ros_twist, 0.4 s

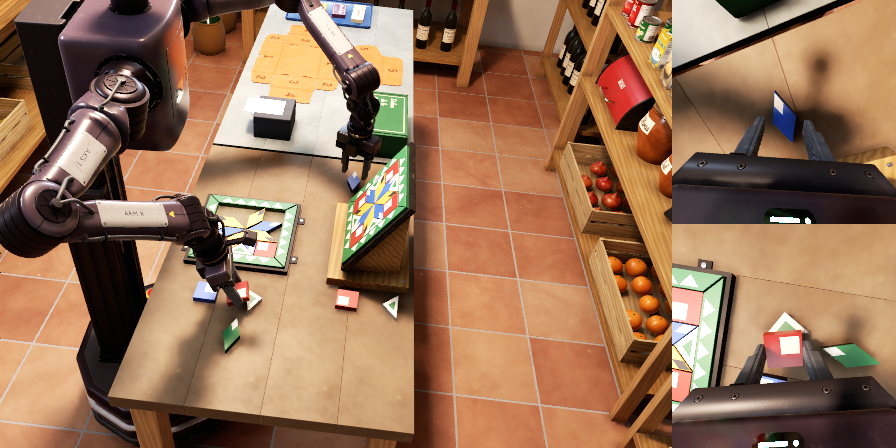R 277 -285 43, 32 8 -94, 17 -98 -2, 48. L 545 161 44, 0 0 -100, 87 -49 0, 50. Base. Camera 421 -1185 1073, 5 74 -67, 100 0 7

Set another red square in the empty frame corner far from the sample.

right_twist: {linear: {x: 0.007, y: 0.007, z: 0.044}, angular: {x: -0.16, y: 0.71, z: 0.00}}
right_gripper: {position: 0.042}
left_twist: {linear: {x: 0.002, y: 0.000, z: -0.001}, angular: {x: 0.00, y: 0.00, z: 0.00}}
left_gripper: {position: 0.050}
cmd_vel: {linear: {x: 0.000, y: 0.000}, angular: {z: 0.000}}
